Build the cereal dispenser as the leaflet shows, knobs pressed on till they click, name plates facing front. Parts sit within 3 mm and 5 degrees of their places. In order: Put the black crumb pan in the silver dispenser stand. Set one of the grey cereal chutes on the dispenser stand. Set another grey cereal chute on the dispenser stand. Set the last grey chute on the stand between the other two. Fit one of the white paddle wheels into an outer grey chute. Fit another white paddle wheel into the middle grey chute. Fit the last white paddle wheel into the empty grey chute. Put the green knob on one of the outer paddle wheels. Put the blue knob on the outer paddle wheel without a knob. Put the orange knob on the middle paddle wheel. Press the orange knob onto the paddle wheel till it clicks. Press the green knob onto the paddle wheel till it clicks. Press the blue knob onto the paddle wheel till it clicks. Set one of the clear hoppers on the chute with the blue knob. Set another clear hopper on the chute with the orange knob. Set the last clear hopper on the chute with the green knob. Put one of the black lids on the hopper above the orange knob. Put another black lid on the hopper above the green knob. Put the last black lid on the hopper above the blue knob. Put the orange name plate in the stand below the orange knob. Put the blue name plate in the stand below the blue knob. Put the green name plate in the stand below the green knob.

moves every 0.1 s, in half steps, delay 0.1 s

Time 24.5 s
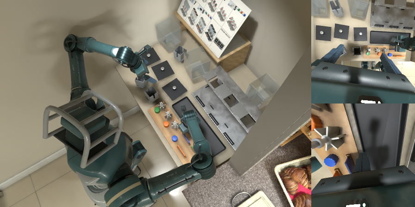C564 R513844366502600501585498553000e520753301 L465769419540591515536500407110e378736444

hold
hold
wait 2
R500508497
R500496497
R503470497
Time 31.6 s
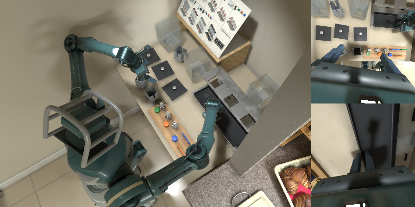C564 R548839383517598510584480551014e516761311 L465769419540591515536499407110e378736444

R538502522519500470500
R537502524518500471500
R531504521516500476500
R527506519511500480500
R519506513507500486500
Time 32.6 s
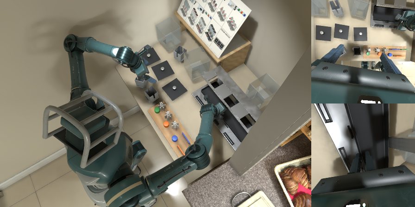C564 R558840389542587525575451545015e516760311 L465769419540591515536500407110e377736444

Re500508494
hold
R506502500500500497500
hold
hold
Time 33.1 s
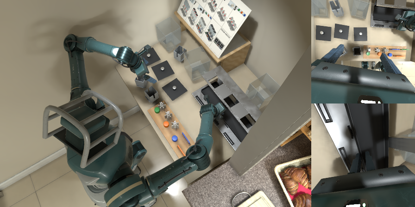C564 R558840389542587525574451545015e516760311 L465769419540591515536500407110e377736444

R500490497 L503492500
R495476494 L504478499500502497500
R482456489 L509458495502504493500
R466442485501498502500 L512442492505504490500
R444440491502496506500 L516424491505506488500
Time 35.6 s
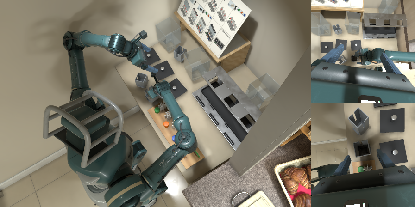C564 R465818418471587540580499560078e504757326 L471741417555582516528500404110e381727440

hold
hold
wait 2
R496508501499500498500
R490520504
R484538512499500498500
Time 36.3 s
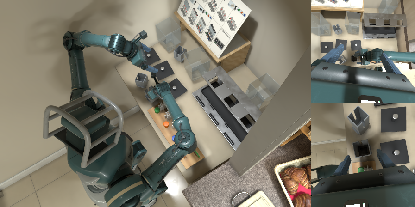C564 R464820418471587540580500560078e504758327 L471741416555582516528500404110e381727440

R482550519499500498500
R480552520
R485546519
R489530512
R495514507
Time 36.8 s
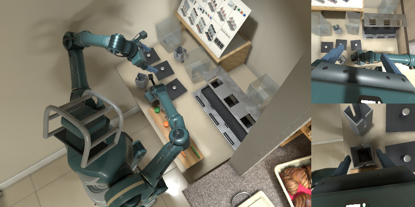C564 R460832423471587539580499560078e498765332 L471741417555582516528500404110e381727440

hold
R500500500
R500500500500500500494
R500500500
hold
R500498500500500500494
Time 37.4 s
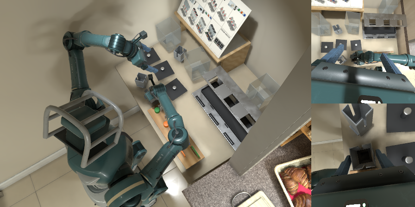C564 R459833423471587539580499560072e497767333 L471741417555582516528500404110e381727440

R500498500
R500500500500500500494
hold
R500500500500500500494
hold
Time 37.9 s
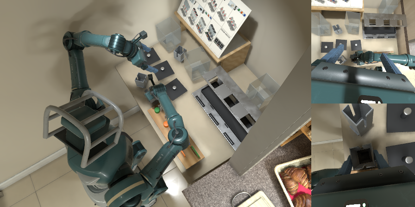C564 R459833423471587539580499560060e497767333 L471741417555582516528500404110e381727440

hold
R500500500
R500500500500500500494
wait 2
R500496500
R500490500
R500472500
R500450500499502498500
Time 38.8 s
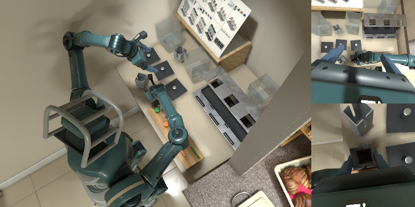C564 R459831423471587539580499560057e498765333 L471741417555582516528500404110e381727440

R502424499496510498500
R504408499494518500500
R512412495493522501500
R525426489492524499500
R550440478492528499500e514440477
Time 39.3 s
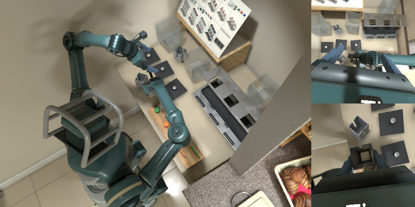C564 R461810423477589539588501548057e499750331 L471741417555582516528500404110e381727440

R573450468492532497500e525448465
R591460461492534497500e533458455
R595470460493534498500e531464454
R598476457493534498500
R598480457493536498500
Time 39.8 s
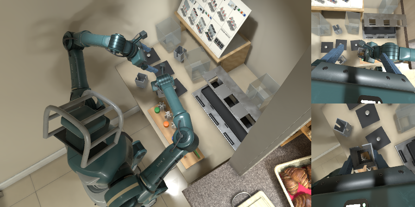C564 R483799413491592538598502519057e507738319 L471741417555582516528500404110e381727440

R598482457495536497500
R599484456496534495500
R599484456497534497500
R598482457497536497500
R598482457499536496500
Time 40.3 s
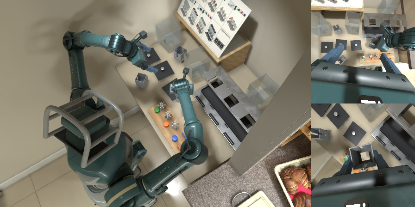C564 R507794402504593536599500489057e512734309 L471741417555582516528500404110e381727440

R598482457502536496500
R599482456502536496500
R599482456502536496500
R599482456502536496500
R598482457505534496500e506490473
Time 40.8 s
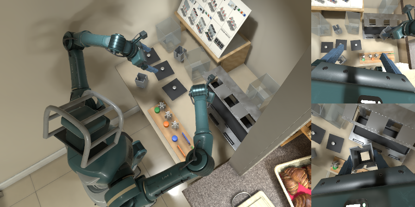C564 R536789389520593532588497453057e516731297 L471741417555582516528500404110e381727440

R599482456505534496500
R599482456506536495500
R598482457506536495500
R598484457508534493500
R599490456508532493500
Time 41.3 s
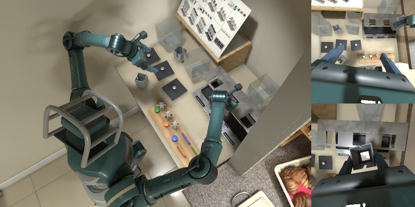C564 R563784377534590528568498427057e518731291 L471741417555582516528500404110e381727440

R597496456509530495500
R585506460507524496500
R569516469505516496500
R541524483
R518524493502502499500
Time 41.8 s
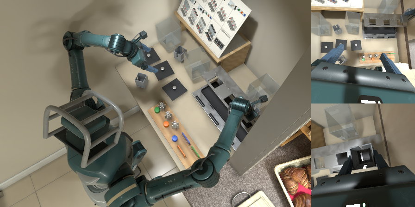C564 R585785367543587526551500414057e520737291 L471741417555582516528500404110e381727440

R503514497500502500500 L500500500
hold
hold
hold
hold
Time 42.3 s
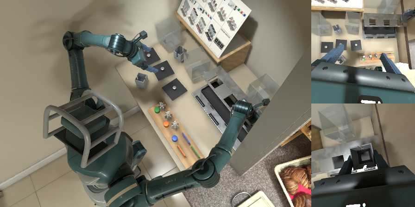C564 R586788366543587525550500414057e520737291 L471741417555582516528500404110e381727440

R497510500
R496520498
R499532498499500498500
R500540500
R498542501
R499534498
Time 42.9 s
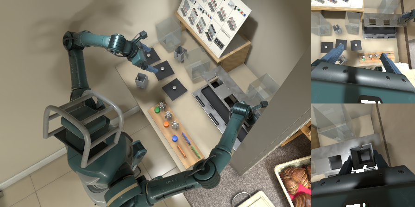C564 R586795366544587525550499414057e521740290 L471741417555582516528500404110e381727440

R500524497
R500518500
hold
hold
R500502500500500500515
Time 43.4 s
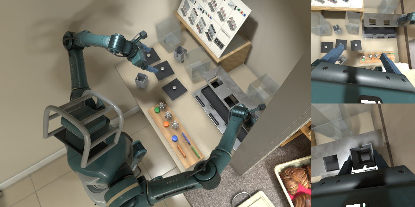C564 R586800366544586525550500414057e522742290 L471741416555582516528500404110e381727440

hold
hold
hold
hold
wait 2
R495488497 L504508507500498500468
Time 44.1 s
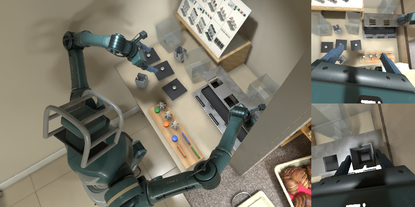C564 R586800366544586525550500414072e522742290 L471741417555582516528500404110e381727440

R488474492 L509520519
R476454484e493460471 L513540536502494499500
R463440476500498500500 L519556552503490497500
R446438459498496501500 L521566564503488497500
R433448447497494503500 L525572568503486497500
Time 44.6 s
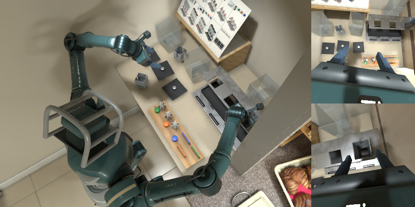C564 R577788360543587525551500414072e520732280 L475752428555581521534501406078e380733443

R426458437497492503500 L526574570503482497500
R424464434497492503500 L526574570503482495500
R421468431495492504500e476472415 L525572571503484495500e502522506
R420470432497490505500e473478417 L526574573505484496500
R421472431497490505500 L526572573505482496500
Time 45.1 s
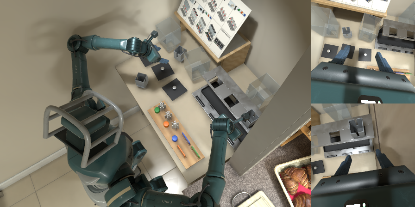C564 R556778343539588527558499418072e515723257 L483772447553579531549502413078e381740445

R423474430495492504500 L526572570503482495500
R420474429497492503500 L526572570503484495500
R420474429498492504500 L525574571505484493500
R425476433497492505500e468512430 L526574570505484493500
R435478440495492504500e470512441 L528574569505484493500
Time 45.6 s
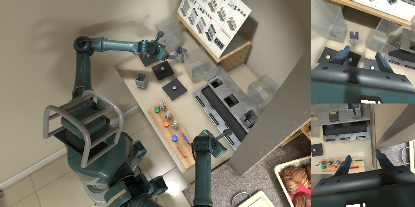C564 R535771324534590528564500423072e507725235 L490792466551575542562501421078e387746447

R452486457e477512459 L527574567505484493500
R469492474 L523578562503484495500
R487496488 L520576554503486495500e540520500
R496498495 L517570544503490495500
L511552525502494496500
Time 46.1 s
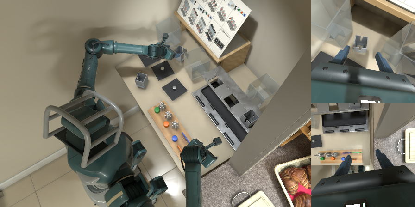C564 R527769318532591528566500425072e503728229 L496813482549571550572500430078e397753448

R500500500 L505536509
L501516502
hold
hold
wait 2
L505506506
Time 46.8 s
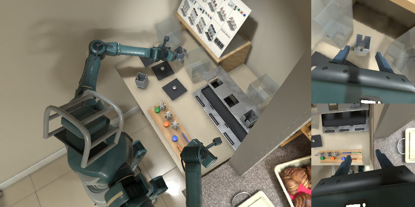C564 R527769318532591528566500425072e503728229 L497818483549571551572500431078e399755448

L510516515500498500500
L520534525499498498500
L528546532
L530548535
L529542530
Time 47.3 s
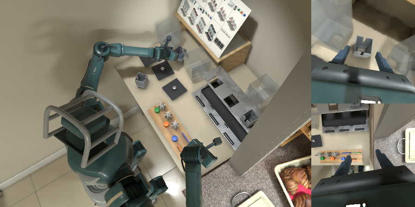C564 R527769318532591528566500425072e503728229 L501826489549571551573499432078e407760446

L520528520
L508512509
hold
hold
L502500499500500500494
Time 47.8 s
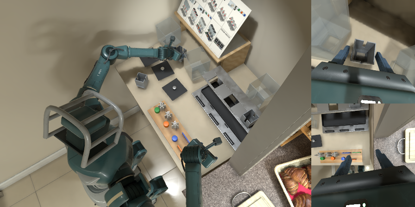C564 R527769318532591528566500425072e503728229 L505831493549571551573498432078e411763445

hold
L500500500500500500494
L500500500500500500494
L500500500500500500494
L500500500500500500494
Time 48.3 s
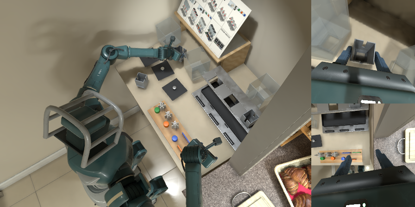C564 R527769318532591528566500425072e503728229 L505831493549571551573498432063e412763445

L500500500500500500494
L500500500500500500494
hold
hold
L500500500500500500494
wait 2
L500496500
L500490500
L500470500
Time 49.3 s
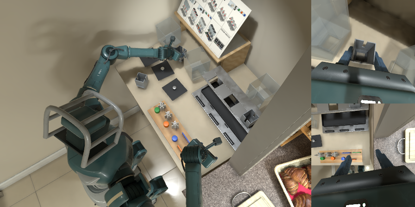C564 R527769318532591528566500425072e503728229 L505830493549571551573498432057e411762445

Re501500502 L502450499e491470502
L503424497
L506404495498504501500
L508396493498506501500
L509394492500506500500
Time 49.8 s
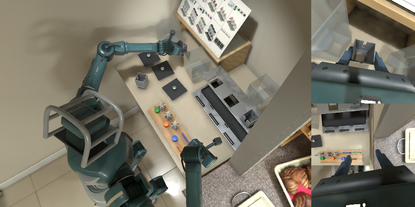C564 R527769318532591528566500425072e504728229 L506815492549571550572498431057e408755446

L511396491500506500500
L512396489500506500500e498458494
L512396489500506500500e503456492
L512396487500506500500
L518398479500508500500
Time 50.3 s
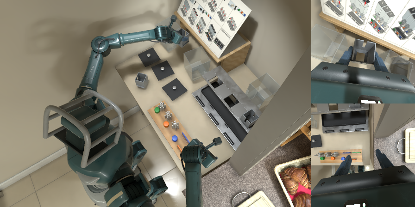C564 R527769318532591528566500425072e504728229 L508783489552571547567499426057e407742444

L526404466500508500500
L537418452500506500500
L545436436503506500500
L553464424503506500500
L557486416502506499500
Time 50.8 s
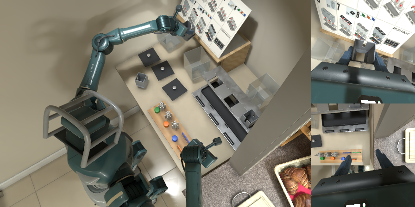C564 R527769318532591528566500425072e504728229 L518762476555571544562500422057e415734439

L558508412500506500500e544486475
L557522413500508500500e543492476
L557530413500508500500e546500476
L557534416500508500500e549504474
L555536417502508499500
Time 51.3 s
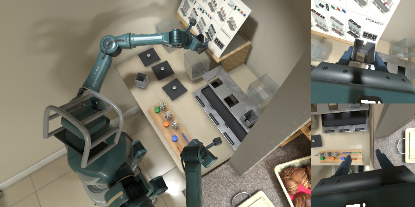C564 R527769318532591528566500425072e504727229 L533766453558571540557500418057e428733432

L554538416502506499500
L552540417500506500500
L552542420500508500500
L546548431
L537552442500504497500
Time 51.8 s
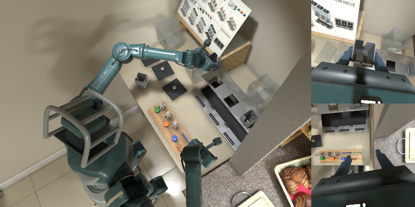C564 R527769318532591528566500425072e504728229 L547777430560571537552500414057e442737423

L522544465
L508532485500502500500
L500516497
hold
hold
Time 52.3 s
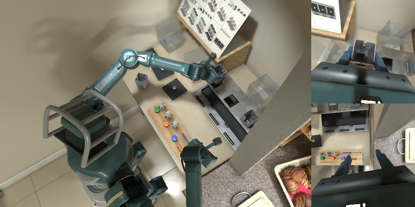C564 R527769318532591528566500425072e504728229 L551786424561571536551500414057e445740421

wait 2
L499510498
L495524497497500500500
L495538497e498508504
L499544498499500498500
L500542497
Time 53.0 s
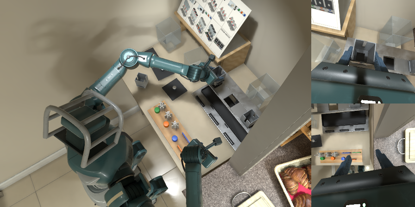C564 R527769318532591528566500425072e504728229 L551792424561571535551499414057e445742422

L500538497
L499526498
L499516498
L500506500
hold
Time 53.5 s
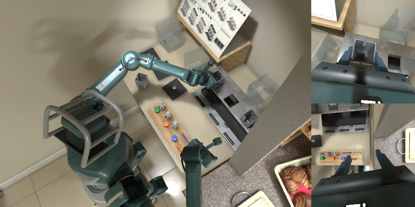C564 R527769318532591528566500425072e504728229 L551799423562570535551498414057e445745422

hold
L500504500500500500515
hold
hold
hold
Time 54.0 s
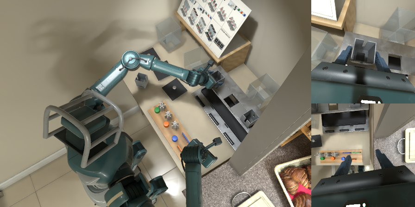C564 R527769318532591528566500425072e504728229 L551800423562571535551498414072e445746422

hold
hold
L493490495
L482478489
L467462484
L455454478500502503500
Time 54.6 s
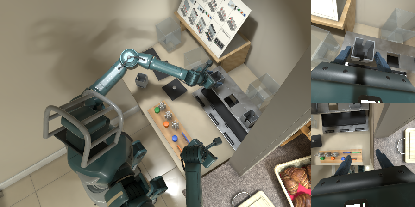C564 R527769318532591528566500425072e504728229 L547795421562570535551498414072e442742424

L444462485502508509500
L438480499505516514500
L441496509506524519500
L448504513507528523506
L452508515507530523500
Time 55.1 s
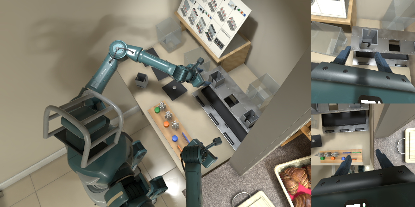C564 R527769318532591528566500425072e504728229 L533790420558576529538507408073e433736430

L454508514506530522500
L454510514506530522500e466496519
L454510514504532520500e469496516
L455512515504532520500
L454512517503532519500
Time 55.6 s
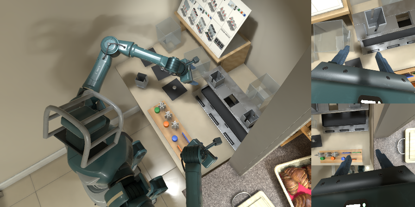C564 R527769318532591528566500425072e504728229 L519793425548586517504518402078e421736437

L455512518503534519500
L455512518503534519500
L456512517503534516500
L455512515502534514500
L454514517500534516500
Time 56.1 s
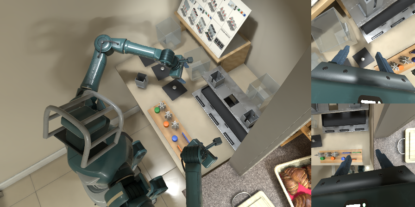C564 R527769318532591528566500425072e504728229 L508795429540592507473519405078e414738441

L455514518499534514500
L456512517498536513500
L455510518499536511500
L455512518499536511500
L454512517498536513500
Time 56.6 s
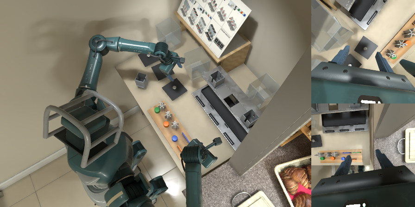C564 R527769318532591528566500425072e504728229 L496798434529596495442514419078e406742444

L455512515496536511500
L456510517495536510500
L455510518494536508500
L454512517494536508500
L454512517492536507500
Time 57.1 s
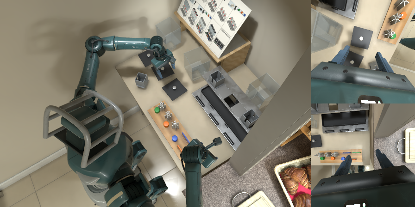C564 R527769318532591528566500425072e504728229 L482802439516597483416504446078e398747447

L456510517492536507500e483502502
L455510518492536507500e483504502
L455510518491536505500
L454512517490536504500
L455512515490536504500
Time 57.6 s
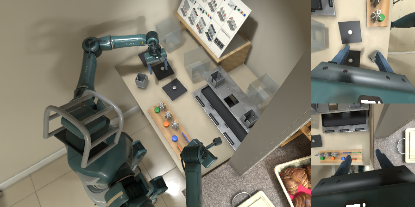C564 R527769318532591528566500425072e504728229 L471804443505596473403497474078e394748447

L456512517489536502500
L456512517487534501500
L455514518487534501500
L456514517487536501500
L455516515484536500500
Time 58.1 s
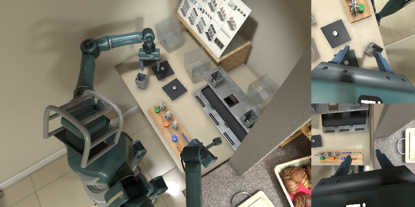C564 R527769318532591528566500425072e504728229 L458808448492592462401496511078e390753448

L456518517484534500500
L455526518486530499500
L455534518486526499500
L468536512492518499500
L484530506497510500500
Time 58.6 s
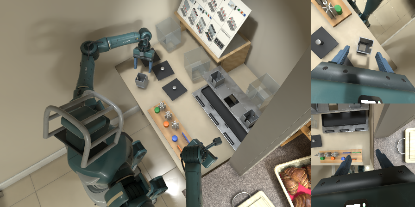C564 R527769318532591528566500425072e504728229 L447816453482587454407500536078e388757448

L496516501
L500506500
hold
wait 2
L499508496
L498518491499498498500e497498500
